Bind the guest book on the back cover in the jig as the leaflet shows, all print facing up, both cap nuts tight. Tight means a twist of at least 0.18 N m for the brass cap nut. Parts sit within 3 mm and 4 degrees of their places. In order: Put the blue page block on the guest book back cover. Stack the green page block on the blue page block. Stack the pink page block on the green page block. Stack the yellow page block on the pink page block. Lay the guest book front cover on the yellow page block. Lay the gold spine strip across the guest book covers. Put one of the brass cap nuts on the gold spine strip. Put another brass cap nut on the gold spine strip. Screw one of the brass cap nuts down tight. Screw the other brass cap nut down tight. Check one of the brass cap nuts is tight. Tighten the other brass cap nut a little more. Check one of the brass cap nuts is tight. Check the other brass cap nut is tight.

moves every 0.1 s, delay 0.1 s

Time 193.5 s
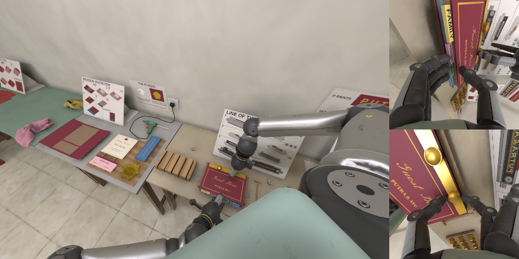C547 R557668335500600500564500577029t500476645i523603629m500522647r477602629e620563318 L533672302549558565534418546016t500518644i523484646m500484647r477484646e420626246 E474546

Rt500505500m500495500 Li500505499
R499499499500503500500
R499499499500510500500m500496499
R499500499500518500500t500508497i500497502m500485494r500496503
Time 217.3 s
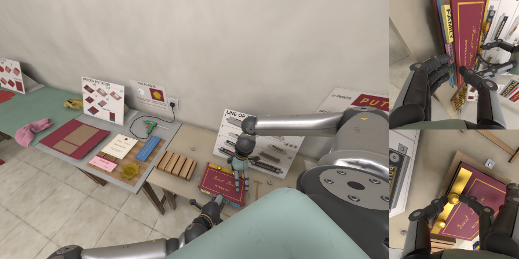C547 R557669335501600494513494401019t500480644i523596634m500516646r477597634e619566318 L533672302549558565534418546016t500518644i523484647m500484647r477484646e419626246 E474546

R500499499500508500500i500493504r500493505
R499499499500510500500i500493504
R499499499500512500500i500493504
R499499499501513500500i500493504r500498501
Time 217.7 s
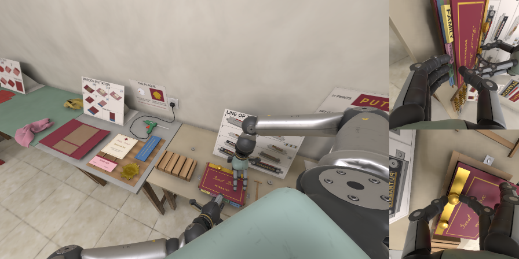C547 R557669335500600494502494400019t500480644i523588640m500516646r477590639e619566318 L533672302549558565534418546016t500518644i523484647m500484647r477484646e420626246 E474546

R500499499501514500500i500493504r500497501
R500499499500515500500i500494503r500497502
R500499499500515500500r500496502
R500499499500515500500i500497501r500495503
